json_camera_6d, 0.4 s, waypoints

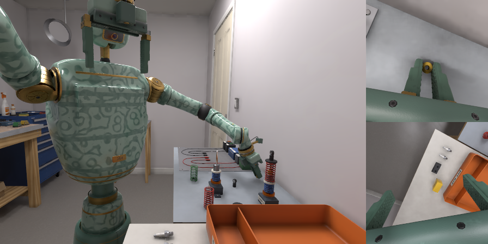R -137 -122 436, -3 99 13, 76 -7 65, 110. L 346 242 935, 45 87 21, 21 13 -97, 16. Base. Camera 1242, 3 -99 -13
{"right": {"position": [-0.137, -0.122, 0.436], "rotation": [-0.653, -0.116, 0.748, 0.757, -0.065, 0.651], "gripper": 0.110}, "left": {"position": [0.346, 0.242, 0.935], "rotation": [0.869, -0.479, 0.124, 0.210, 0.130, -0.969], "gripper": 0.016}, "base": [0.000, 0.000, 0.000]}

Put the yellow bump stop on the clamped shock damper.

{"right": {"position": [-0.138, -0.122, 0.436], "rotation": [-0.653, -0.115, 0.748, 0.757, -0.065, 0.650], "gripper": 0.110}, "left": {"position": [0.242, 0.142, 0.869], "rotation": [0.865, -0.488, 0.121, 0.209, 0.131, -0.969], "gripper": 0.000}, "base": [0.000, 0.000, 0.000]}
